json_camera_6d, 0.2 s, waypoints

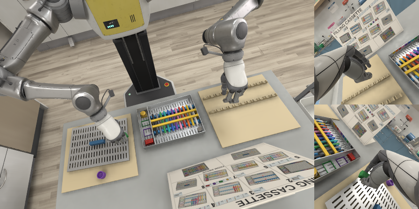R -148 140 703, 14 47 87, 59 66 -46, 9, tips 15 32 134, 17 65 136, 7 49 68, -11 47 60. L 271 -35 632, 14 49 86, -20 -84 51, 15, tips 16 -35 135, 26 -66 136, 7 -67 136, -11 -44 71. Base. Camera 721, -15 -48 -87
{"right": {"position": [-0.148, 0.140, 0.703], "rotation": [0.794, -0.578, 0.188, 0.592, 0.665, -0.457], "gripper": 0.009, "thumb": [0.015, 0.032, 0.134], "index": [0.017, 0.065, 0.136], "middle": [0.007, 0.049, 0.068], "ring": [-0.011, 0.047, 0.060]}, "left": {"position": [0.271, -0.035, 0.632], "rotation": [-0.969, 0.245, 0.019, -0.201, -0.838, 0.507], "gripper": 0.015, "thumb": [0.016, -0.035, 0.135], "index": [0.026, -0.066, 0.136], "middle": [0.007, -0.067, 0.136], "ring": [-0.011, -0.044, 0.071]}, "base": [0.000, 0.000, 0.000]}

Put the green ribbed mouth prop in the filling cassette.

{"right": {"position": [-0.115, 0.113, 0.715], "rotation": [0.882, -0.459, 0.111, 0.451, 0.750, -0.484], "gripper": 0.000, "thumb": [0.016, 0.044, 0.131], "index": [0.019, 0.054, 0.132], "middle": [0.007, 0.049, 0.068], "ring": [-0.011, 0.046, 0.061]}, "left": {"position": [0.271, -0.035, 0.632], "rotation": [-0.969, 0.245, 0.020, -0.201, -0.838, 0.507], "gripper": 0.016, "thumb": [0.016, -0.035, 0.134], "index": [0.026, -0.066, 0.136], "middle": [0.007, -0.067, 0.136], "ring": [-0.011, -0.044, 0.071]}, "base": [0.000, 0.000, 0.000]}
